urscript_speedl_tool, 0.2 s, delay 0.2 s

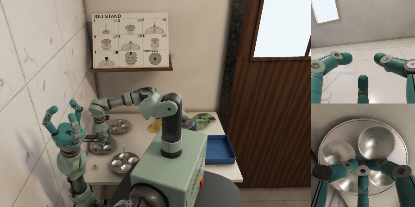R -320 927 1132, 0 100 0, 68 0 -73, 19, tips 0 -17 147, 15 8 147, -15 9 147. L -240 349 558, 19 -96 -22, 34 -15 93, 40, tips 0 28 146, 24 -14 147, -24 -14 146. Base. Camera 959, -1 51 86, 100 2 0

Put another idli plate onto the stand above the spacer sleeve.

speedl(in_tool([0.000, 0.000, 0.000, 0.00, 0.00, 0.00]), a=5) # right
rq_move(254) # right
set_thumb([0.000, 0.026, -0.016]) # right
set_index([-0.027, -0.016, -0.020]) # right
set_middle([0.030, -0.022, -0.025]) # right
speedl(in_tool([0.000, 0.000, 0.000, 0.00, 0.00, 0.00]), a=5) # left
rq_move(183) # left
set_thumb([0.000, 0.000, 0.000]) # left
set_index([0.000, 0.000, 0.000]) # left
set_middle([0.000, 0.000, 0.000]) # left
set_base([0.000, 0.000, 0.00])
